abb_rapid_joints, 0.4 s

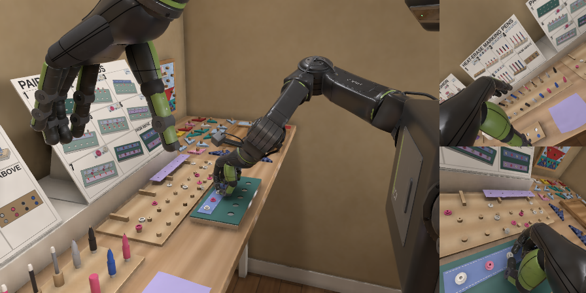R joints 108 41 -116 123 -123 86 -42, 477 -180 15, 18 16 -97, 68 -73 0, 1, tips 18 35 107, 18 57 108, 7 44 66, -10 41 59, -21 41 53. L joints -4 133 34 102 119 -70 34, 424 285 327, 0 0 -100, -100 0 0, 96, tips 15 12 123, 21 -106 124, 4 -106 125, -13 -107 122, -28 -104 102. Torso joints 329. Base. Camera 214 566 435, 31 -89 -34, -94 -33 0
T_ROB_R: MoveAbsJ [107.9,40.8,-116.3,122.7,-123.5,85.6,-42.1], vmax, fine, tool0;
T_ROB_R: g_MoveTo 0.9;
T_ROB_R: Set_thumb [17.9,34.8,106.6];
T_ROB_R: Set_index [18.5,57.1,107.7];
T_ROB_R: Set_middle [6.7,44.3,65.9];
T_ROB_R: Set_ring [-9.9,41.4,58.9];
T_ROB_R: Set_little [-21.5,41.2,53.4];
T_ROB_L: MoveAbsJ [-3.7,133.5,33.6,102.4,119.3,-69.8,34.2], vmax, fine, tool0;
T_ROB_L: g_MoveTo 96.0;
T_ROB_L: Set_thumb [15.0,12.0,123.1];
T_ROB_L: Set_index [21.1,-105.7,124.2];
T_ROB_L: Set_middle [4.0,-106.2,125.3];
T_ROB_L: Set_ring [-12.6,-106.9,121.5];
T_ROB_L: Set_little [-28.1,-104.4,102.2];
Set_torso [329.3];
Set_base [0.0,0.0,0.0];

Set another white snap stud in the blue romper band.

T_ROB_R: g_MoveTo 5.7;
T_ROB_R: Set_thumb [18.0,30.6,107.4];
T_ROB_R: Set_index [18.5,61.1,107.8];
T_ROB_R: Set_ring [-10.0,41.5,59.7];
T_ROB_R: Set_little [-21.4,41.2,53.3];
Set_base [0.0,-0.1,0.0];
